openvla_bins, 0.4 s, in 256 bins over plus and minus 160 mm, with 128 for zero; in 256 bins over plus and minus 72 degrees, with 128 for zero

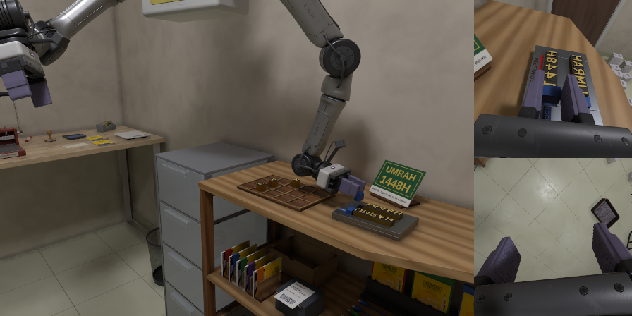R -441 -131 723, 30 95 5, 15 1 -99, 94. L 336 86 943, 68 38 -62, -72 18 -67, 25. Camera 1260, 0 -97 -26

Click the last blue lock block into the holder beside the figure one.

128 128 128 128 128 128 255 129 134 128 128 128 128 0
